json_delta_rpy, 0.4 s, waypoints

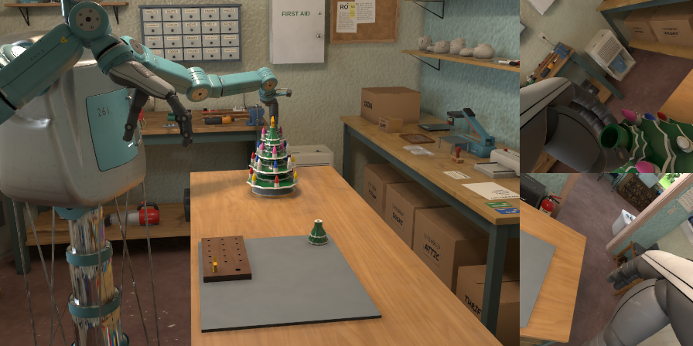R 429 -371 413, 0 0 -100, 100 0 0, 96, tips 15 -12 123, 21 106 124, 4 106 125. L 330 811 204, 0 2 -100, 18 -98 -2, 27, tips 17 -26 124, 23 -68 125, 6 -68 125. Base. Camera 880 -1250 619, -27 92 -28, 96 28 -2

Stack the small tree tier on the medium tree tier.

{"right": {"position": {"x": 0.0, "y": -0.2, "z": 0.0}}, "left": {"position": {"x": 0.8, "y": -0.2, "z": -10.1}, "grip": 0.13, "thumb": {"thumb_x": 2.5, "thumb_y": -23.0, "thumb_z": -7.1}, "index": {"index_x": -1.5, "index_y": 12.1, "index_z": -3.9}, "middle": {"middle_x": 0.8, "middle_y": 8.9, "middle_z": -3.4}}, "base": {"forward": 0.1, "left": -0.2, "turn_left": 0.0}}
